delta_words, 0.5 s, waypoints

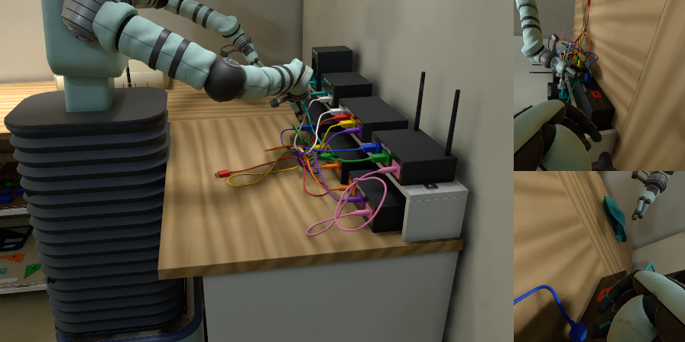R 119 471 1352, 28 95 14, -14 -10 98, 7, tips 14 25 91, 15 54 92, 5 36 62. L 17 413 1684, 60 79 14, -23 0 97, 8, tips 14 -25 90, 15 -54 92, 6 -37 62. Base. Camera 531, -1 43 90, 100 2 0

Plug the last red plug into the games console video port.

R left 1 down 32 away 1 tipaway 0 open 1t500498500i500501500m500500500 L right 0 tipaway 0 close 1t500500500i500499500m500500499 B500501500
